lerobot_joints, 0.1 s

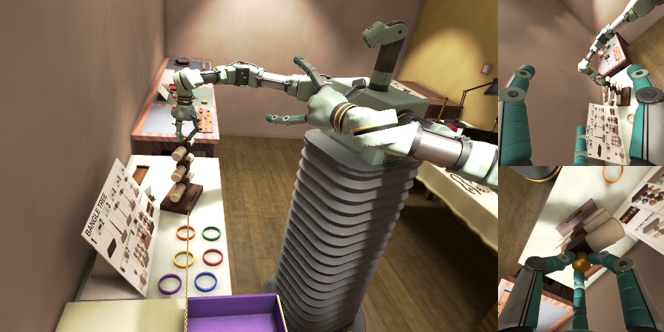R joints 87 58 -87 78 124 -110 71, 538 -438 310, 0 0 -100, 97 -24 0, 22, tips 0 -18 145, 15 12 145, -19 7 146. L joints 120 61 -106 106 -9 55 154, 445 119 668, 1 -100 -7, -92 2 -40, 142, tips 0 82 147, 71 -41 147, -71 -41 147. Torso joints 479. Base. Camera 913 712 890, -45 -74 -49, -88 46 11
{"right_j1.pos": 87.5, "right_j2.pos": 57.5, "right_j3.pos": -86.8, "right_j4.pos": 78.4, "right_j5.pos": 123.9, "right_j6.pos": -110.1, "right_j7.pos": 70.6, "right_grip.pos": 16, "right_thumb_x.pos": 0.0, "right_thumb_y.pos": -17.7, "right_thumb_z.pos": 145.0, "right_index_x.pos": 14.7, "right_index_y.pos": 11.7, "right_index_z.pos": 145.5, "right_middle_x.pos": -19.2, "right_middle_y.pos": 7.2, "right_middle_z.pos": 145.8, "left_j1.pos": 120.4, "left_j2.pos": 61.5, "left_j3.pos": -106.4, "left_j4.pos": 106.1, "left_j5.pos": -9.3, "left_j6.pos": 54.6, "left_j7.pos": 154.1, "left_grip.pos": 100, "left_thumb_x.pos": 0.0, "left_thumb_y.pos": 82.0, "left_thumb_z.pos": 146.6, "left_index_x.pos": 71.1, "left_index_y.pos": -41.1, "left_index_z.pos": 146.5, "left_middle_x.pos": -71.1, "left_middle_y.pos": -41.0, "left_middle_z.pos": 146.5, "t1.pos": 479.4, "forward.pos": 0.0, "left.pos": 0.0, "turn_left.pos": 0.0}

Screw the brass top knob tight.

{"right_j1.pos": 87.6, "right_j2.pos": 57.5, "right_j3.pos": -86.9, "right_j4.pos": 78.5, "right_j5.pos": 124.0, "right_j6.pos": -110.2, "right_j7.pos": 71.2, "right_grip.pos": 13, "right_thumb_x.pos": -1.0, "right_thumb_y.pos": 9.3, "right_thumb_z.pos": 128.0, "right_index_x.pos": -15.2, "right_index_y.pos": -13.3, "right_index_z.pos": 118.5, "right_middle_x.pos": 20.9, "right_middle_y.pos": -5.6, "right_middle_z.pos": 116.9, "left_j1.pos": 120.4, "left_j2.pos": 61.5, "left_j3.pos": -106.4, "left_j4.pos": 106.1, "left_j5.pos": -9.3, "left_j6.pos": 54.6, "left_j7.pos": 154.1, "left_grip.pos": 100, "left_thumb_x.pos": 0.0, "left_thumb_y.pos": 82.0, "left_thumb_z.pos": 146.6, "left_index_x.pos": 71.1, "left_index_y.pos": -41.1, "left_index_z.pos": 146.5, "left_middle_x.pos": -71.1, "left_middle_y.pos": -41.0, "left_middle_z.pos": 146.5, "t1.pos": 479.4, "forward.pos": -0.1, "left.pos": 0.1, "turn_left.pos": 0.0}
